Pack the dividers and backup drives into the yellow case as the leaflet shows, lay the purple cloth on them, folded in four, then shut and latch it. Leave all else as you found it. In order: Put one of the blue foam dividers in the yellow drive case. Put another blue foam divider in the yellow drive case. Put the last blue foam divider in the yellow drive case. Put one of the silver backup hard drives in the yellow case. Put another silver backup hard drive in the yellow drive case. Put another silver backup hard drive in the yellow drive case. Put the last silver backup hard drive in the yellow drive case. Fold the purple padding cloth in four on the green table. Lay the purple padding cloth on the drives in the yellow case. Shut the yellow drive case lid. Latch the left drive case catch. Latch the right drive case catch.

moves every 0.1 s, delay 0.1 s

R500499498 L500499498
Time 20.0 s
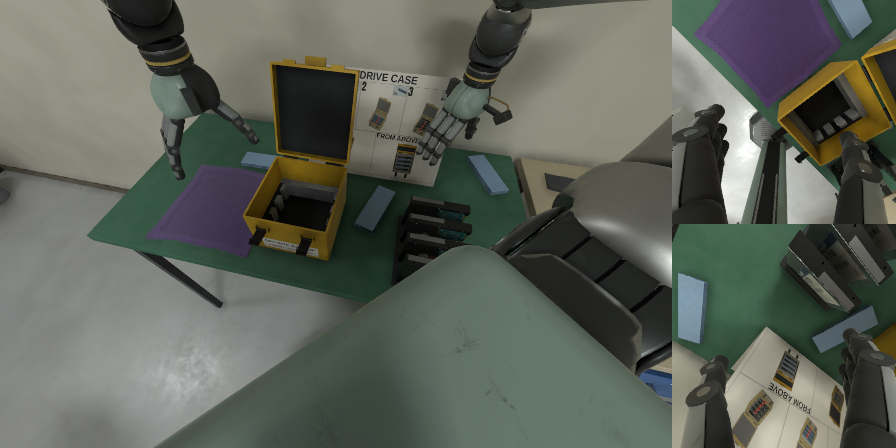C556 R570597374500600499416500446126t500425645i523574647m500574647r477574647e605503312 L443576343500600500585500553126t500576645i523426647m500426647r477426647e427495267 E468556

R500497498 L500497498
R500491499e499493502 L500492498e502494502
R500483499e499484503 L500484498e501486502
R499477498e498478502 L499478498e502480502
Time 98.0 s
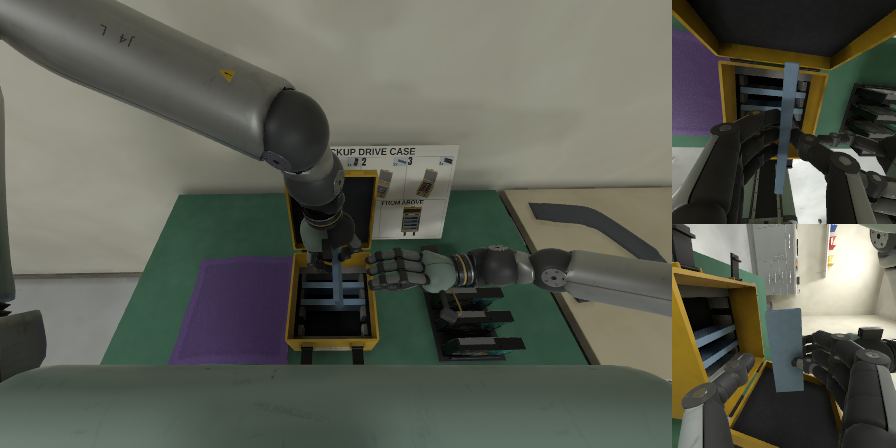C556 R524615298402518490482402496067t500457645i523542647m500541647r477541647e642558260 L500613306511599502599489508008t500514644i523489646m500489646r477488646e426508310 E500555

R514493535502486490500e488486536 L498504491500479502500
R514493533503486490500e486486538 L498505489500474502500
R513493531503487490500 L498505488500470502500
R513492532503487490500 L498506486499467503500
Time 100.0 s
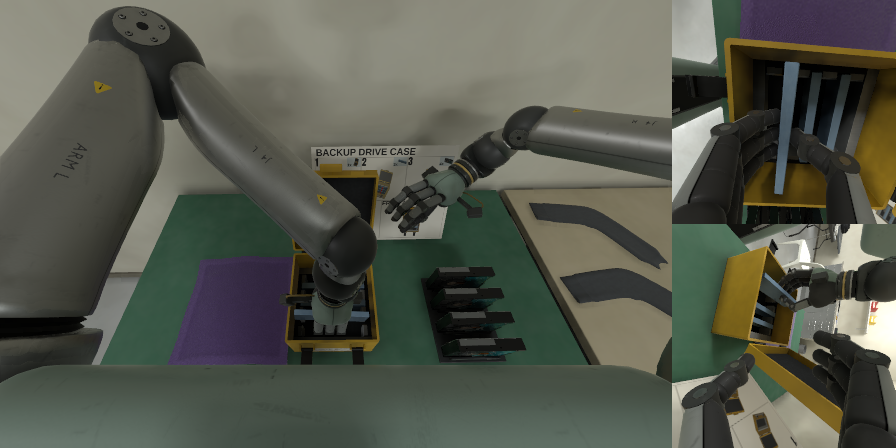C556 R537612327424547455459412476067t500457645i523542647m500541647r477541647e625541292 L497642285491600500499500600008t500514644i523489646m500489646r477488646e452530318 E500555

hold
Lr500506497
hold
hold
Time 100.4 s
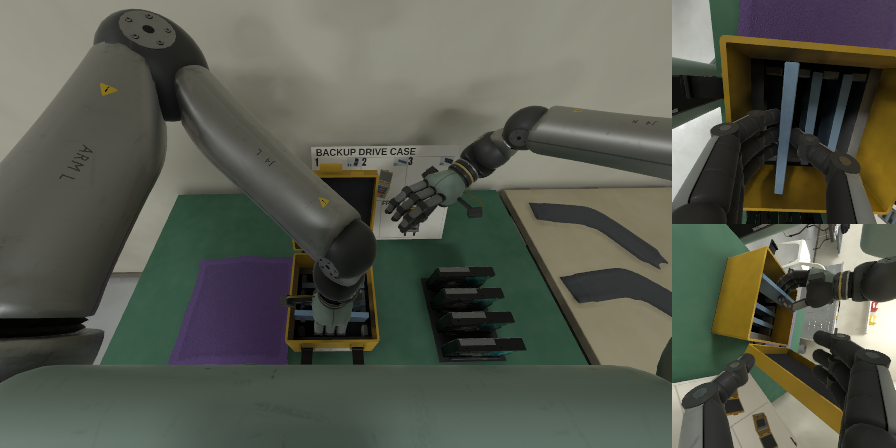C556 R538611327424547455459412476067t500457645i523542647m500541647r477541647e625541292 L497642285491600500499500600007t500514644i523489646m500489646r477489646e452529318 E500555

L500502500498500499500
L500504501496499498500
L500505501496499497500
L500505500496499497500
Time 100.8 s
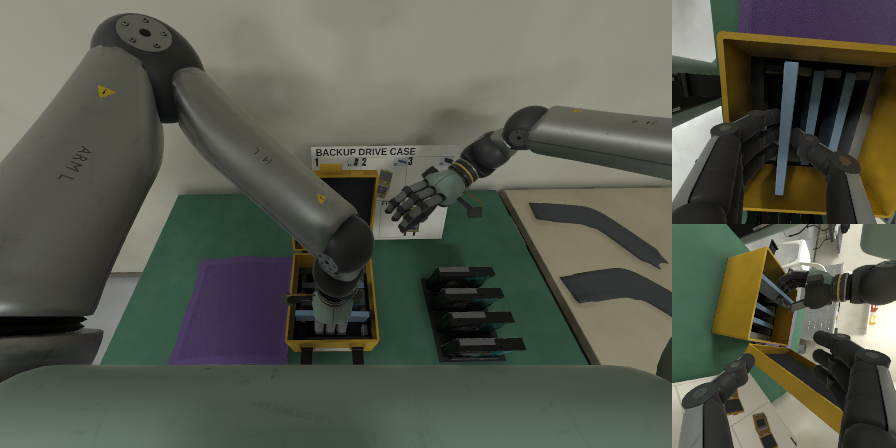C556 R537611327424547455459412476067t500457645i523542647m500541647r477541647e625541292 L497644286493600497499503600007t500514644i523489646m500489646r477489646e448531319 E500555

L500506499
L501506499
L502506499
L502505499
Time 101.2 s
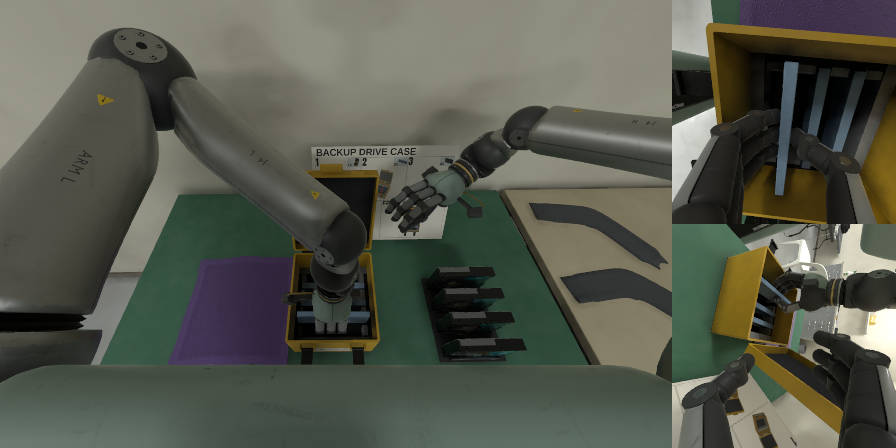C556 R538611327424547455459412476067t500457645i523542647m500541647r477541647e625541292 L498646286495600494498506600007t500514644i523489646m500489646r477489646e448534320 E500555

L500505499500500499500
L499506499500500497500
L498508498500500496500
L498509498500500496500
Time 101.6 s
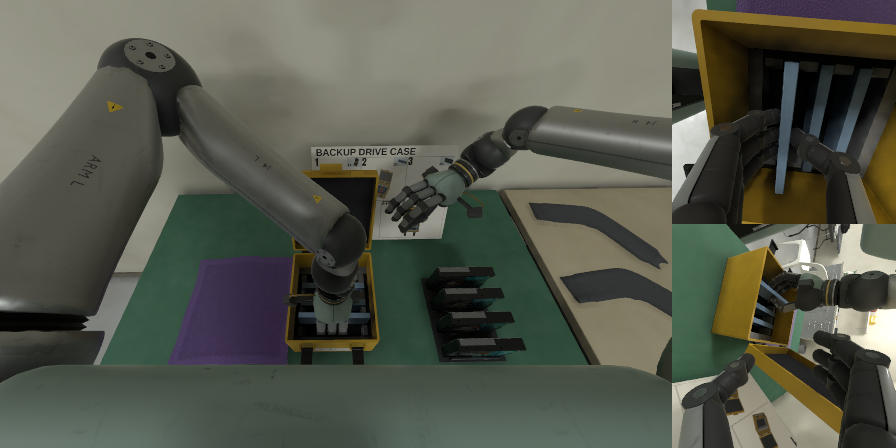C556 R538611327424547455459412476067t500457645i523542647m500541647r477541647e625541292 L498649286498600494498506600007t500514644i523489646m500489646r477489646e446537320 E500555

L497510499500500496500
L497512499500500496500
L498513498500500497500
L498514499
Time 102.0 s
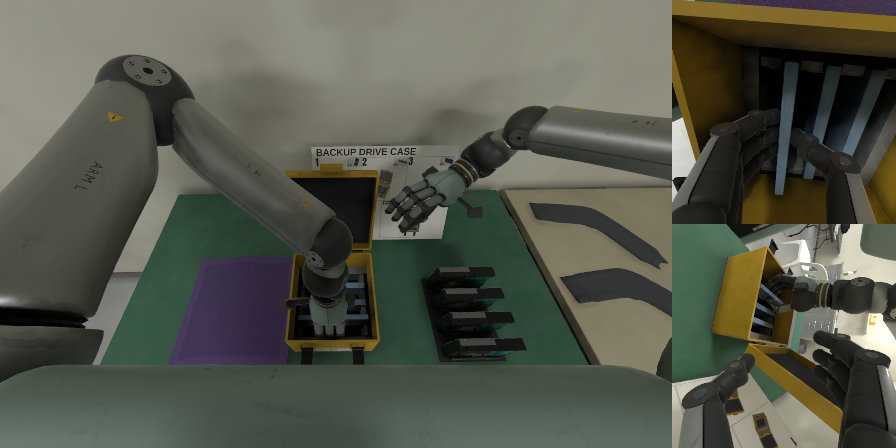C556 R538612327424547455459412476067t500457645i523542647m500541647r477541647e625541292 L497654286503600493498507600007t500514644i523489646m500489646r477489646e442542321 E500555

L499514499
L499512499t500493497i500504499m500504498r500504499
L499507498t500498500i500501500m500501500r500501500
Lt500501500i500499500m500499500r500499500e502499500
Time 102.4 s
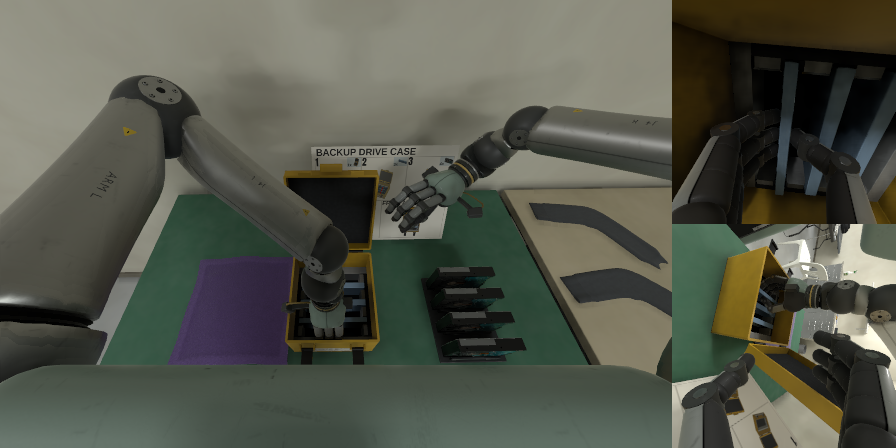C556 R538612327424547455459412476067t500457645i523542647m500541647r477541647e625541292 L497660285504600493499507600007t500514644i523489646m500489646r477488646e442546321 E500555

hold
Lt500501500i500499500m500499500
Lt500501500i500499500m500499500r500499500
Lt500503500i500497500m500497500r500497500
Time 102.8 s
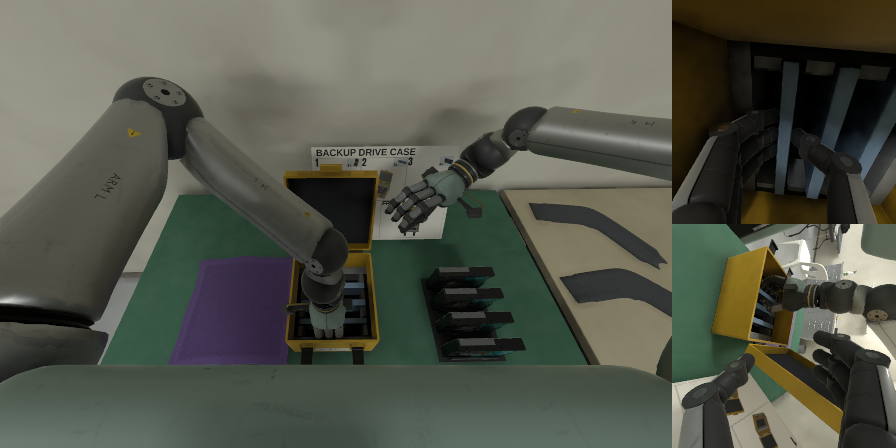C556 R538612327424547455459412476067t500457645i523542647m500541647r477541647e625541292 L497660285504600493499507600012t500516644i523486646m500486646r477486646e443546321 E500555

Lt500504500i500496500m500496500r500496500
hold
Li500497500m500497500
L499498499i500498500m500498500r500498500
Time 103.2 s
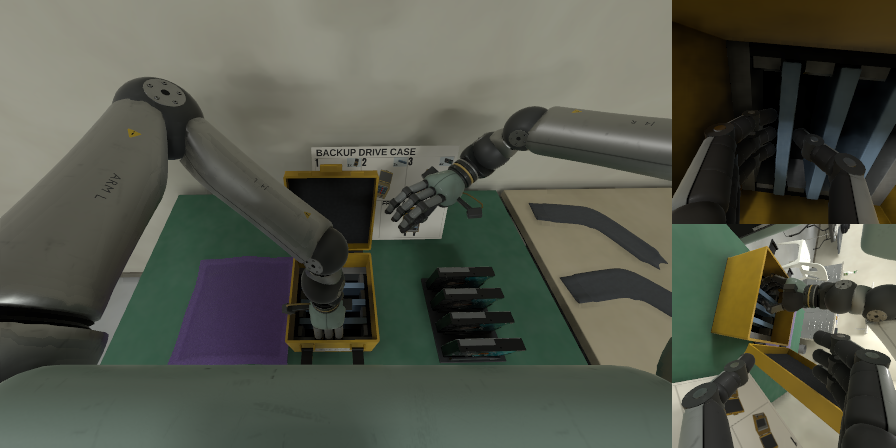C556 R538612327424547455459412476067t500457645i523542647m500541647r477541647e625541292 L497661285504600493498507600019t500520644i523483646m500483646r477483646e443546321 E500555

L499492499i500498500m500498500
L499485500t500501500r500498500
L500477501
L500471502
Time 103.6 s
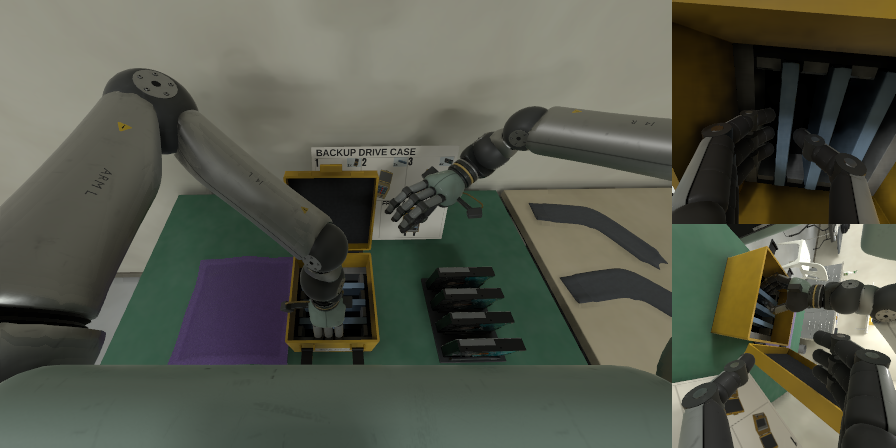C556 R538612327424547455459412476067t500457645i523542647m500541647r477541647e625541292 L497655286504600493499507600022t500520644i523481646m500481646r477481646e441541321 E500555

L499463504
L499461504
L499467503e491473494
L499477502e493480495
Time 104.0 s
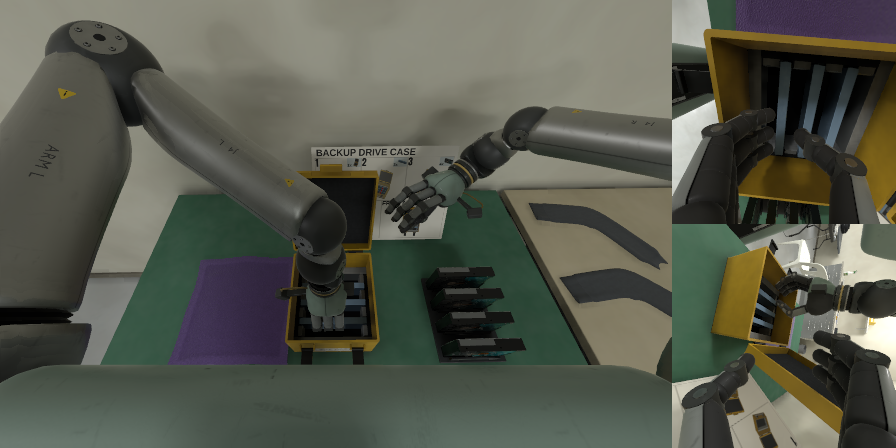C556 R538612327424547455459412476067t500457645i523542647m500541647r477541647e625541292 L497638288504600494499506600022t500521644i523481646m500481646r477481646e437529319 E500555

L499481501e493486496
L500482499e495487496
L499483499
L499485499
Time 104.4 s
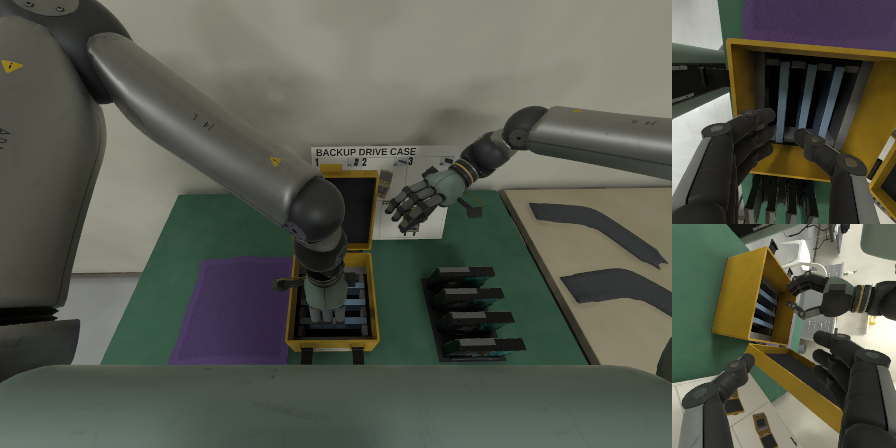C556 R538612327424547455459412476067t500457645i523542647m500541647r477541647e625541292 L497631288504600494499507600022t500521644i523481646m500481646r477481646e435522317 E500555

L499491499
hold
L499499499
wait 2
R499494499e498493502 L499495499e499495500
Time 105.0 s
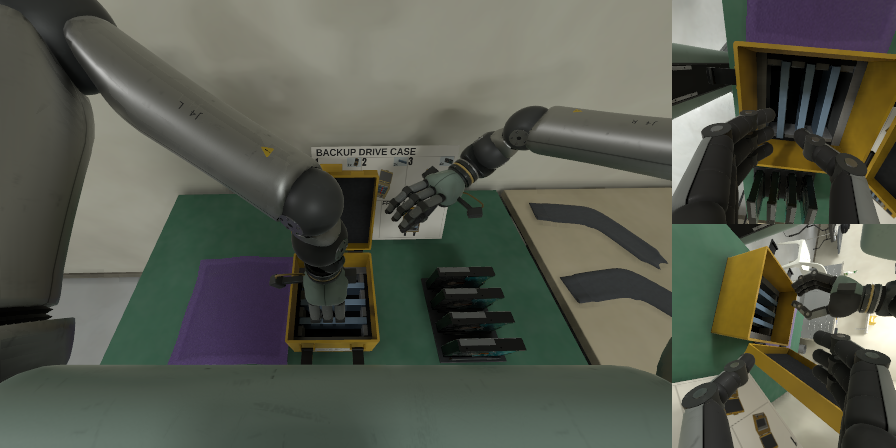C556 R538612327424547455459412476067t500457645i523542647m500541647r477541647e625541292 L497629288503600493499507600022t500521644i523481646m500481646r477481646e434521316 E500555

R499486499e498484502 L499486499e499487500
R499479498e498480502 L499479499e498481500
R498476498e499479501 L499477498e498479500
R499477499e499480501 L499478498e498479500
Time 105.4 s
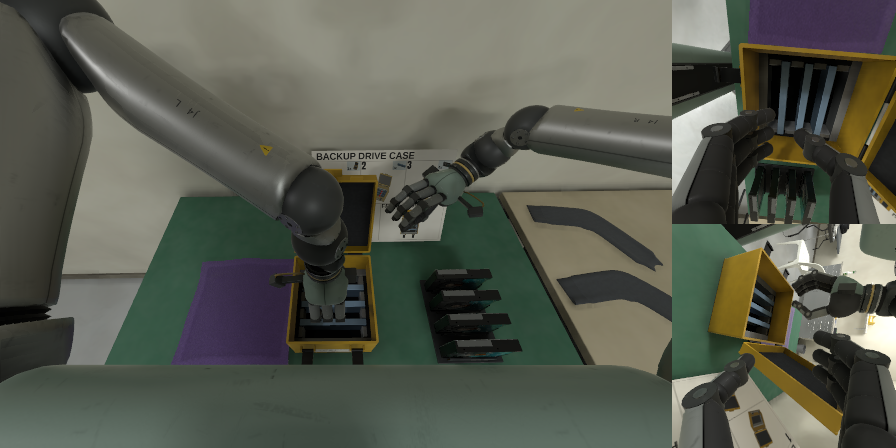C556 R538611327424547455459412476067t500457645i523542647m500541647r477541647e625539291 L497628288504600493499507600022t500521644i523481646m500481646r477481646e434519316 E500555

R499482499e498483503 L499483499e499483501
R499491499e497489504 L499491500e500491502
L499498499
hold
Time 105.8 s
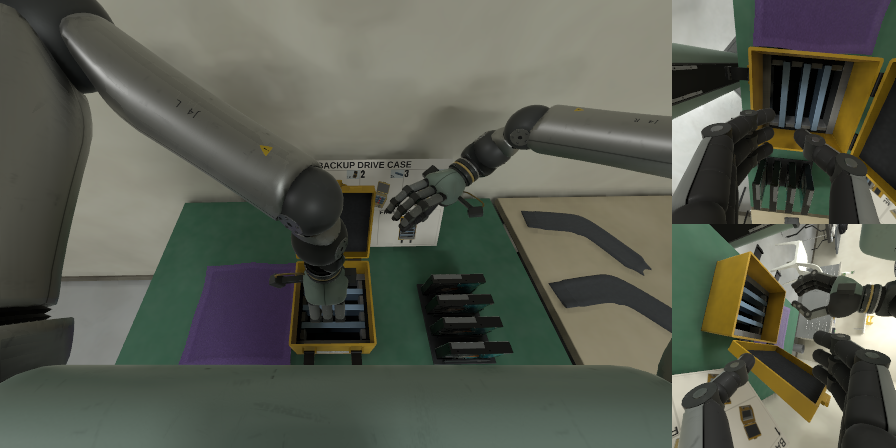C556 R538612327424547455459412476067t500457645i523542647m500541647r477541647e625541292 L497629288504600493499507600022t500521644i523481646m500481646r477481646e435521316 E500555

hold
hold
hold
B495503500
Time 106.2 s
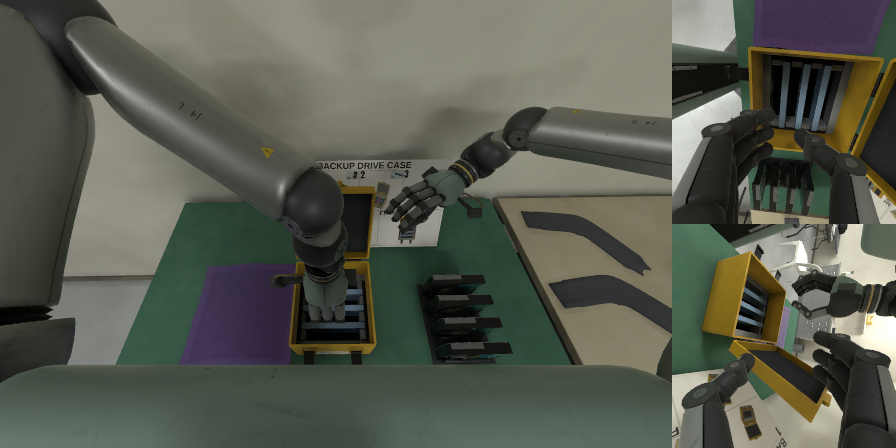C556 R538612327424547455459412476067t500457645i523542647m500541647r477541647e625541292 L497629288503600493499507600022t500521644i523481646m500481646r477481646e434521316 E500555

B485510500
B474518501
B464525501
B456530501
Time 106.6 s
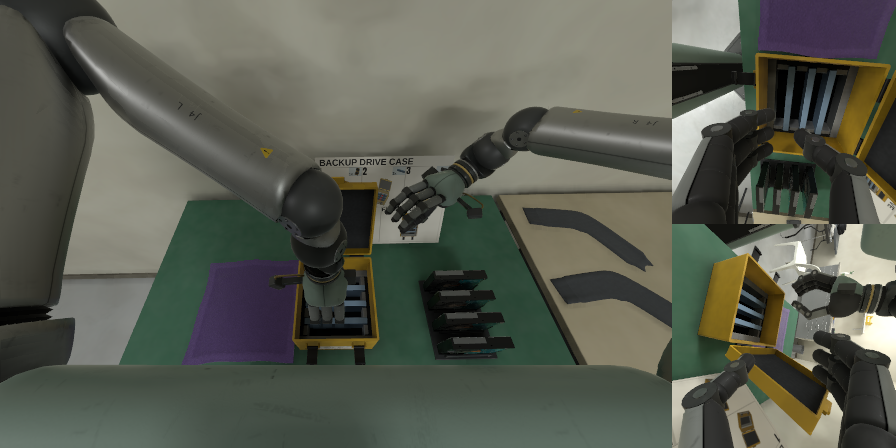C556 R537612326424547455459412476067t500457645i523542647m500541647r477541647e624541289 L496629287503600493499507600022t500521644i523481646m500481646r477481646e433520314 E500555

B451533501
R499499499 B450533501
B452532501
B458528501
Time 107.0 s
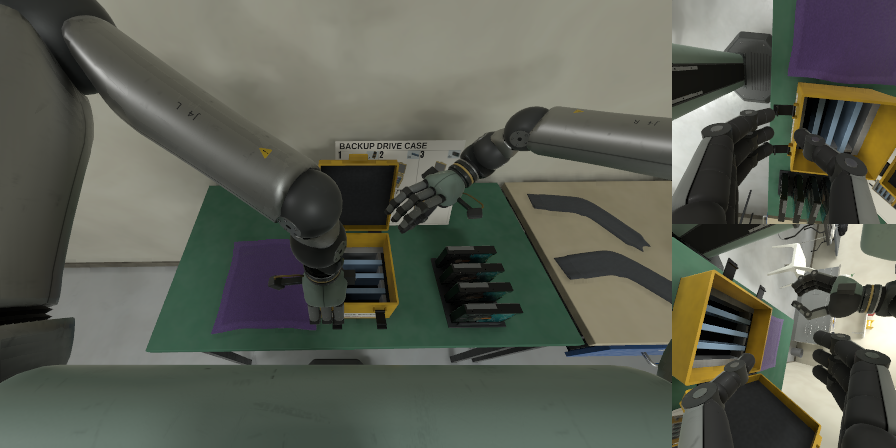C556 R538611327424548455459412476067t500457645i523542647m500541647r477541647e623541290 L497629288504600494499506600022t500521644i523481646m500481646r477481646e433521314 E500555

B468522501
B478515501
B489508500
hold
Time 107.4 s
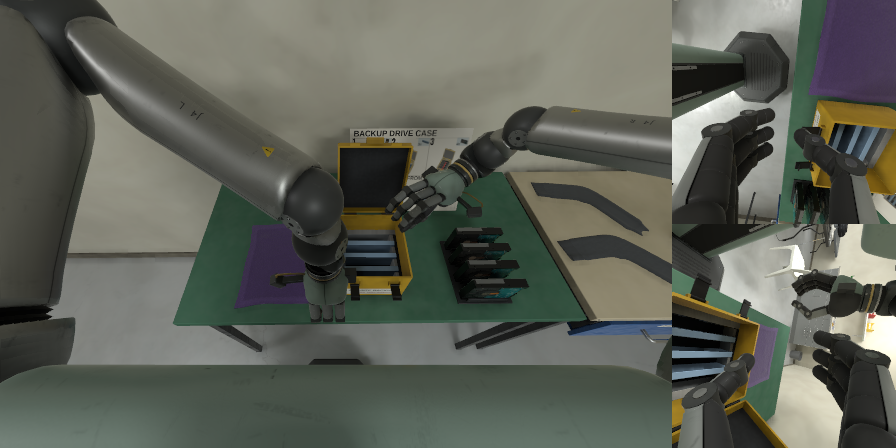C555 R538611328424548455459412476067t500457645i523542647m500541647r477541647e625541294 L498629289504600494499506600022t500521644i523481646m500481646r477481646e435521318 E500555

L502500501500500500500
hold
hold
hold
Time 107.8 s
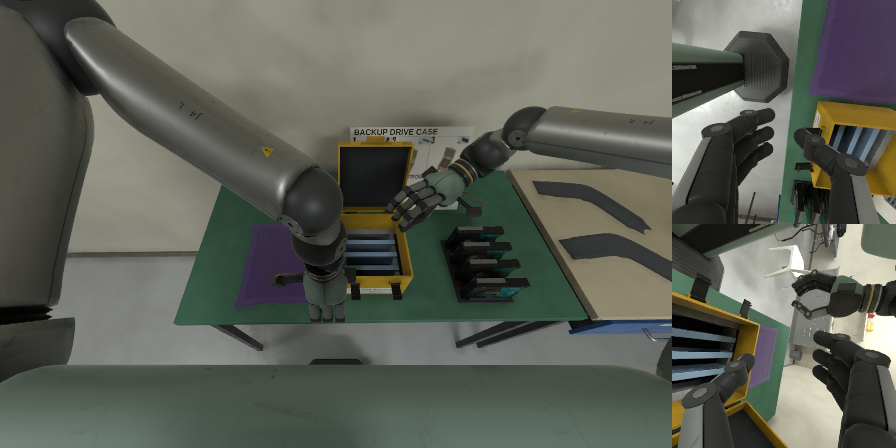C556 R537612327424547455459412476067t500457645i523542647m500541647r477541647e624541291 L497629288504600493499507600022t500521644i523481646m500481646r477481646e434521315 E500555

hold
hold
hold
hold
